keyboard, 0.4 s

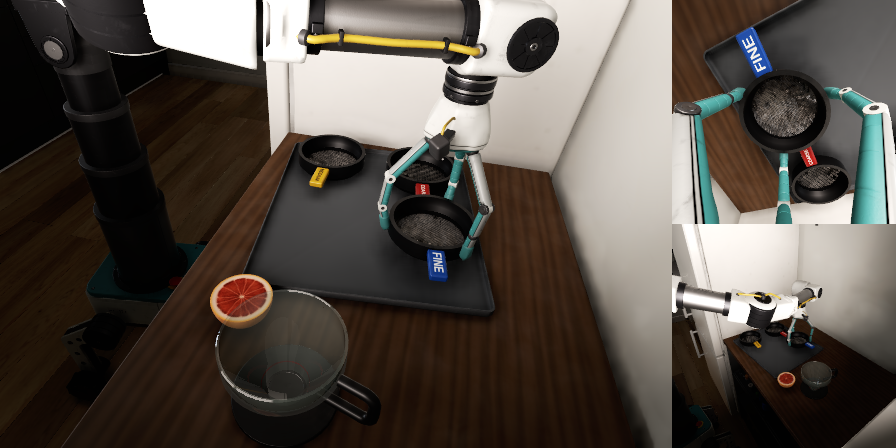R 167 392 486, 0 100 0, -50 0 86, 125, tips 0 -69 200, 61 35 200, -59 34 200. Base. Camera 440, 3 63 77, 100 -5 0

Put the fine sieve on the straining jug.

> a43 r45 s55 q17 x15
